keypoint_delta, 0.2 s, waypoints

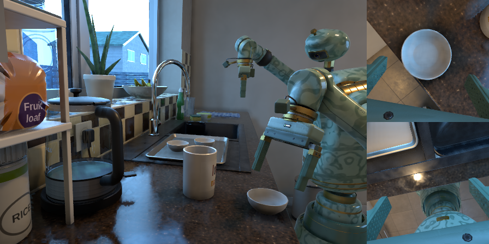R 269 48 1132, 0 100 0, 21 0 98, 110. L 211 195 521, -33 93 -17, -46 0 89, 110. Camera 267, 0 16 99, 100 -3 0

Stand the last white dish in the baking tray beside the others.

R500500500 L500500499500502498502500499
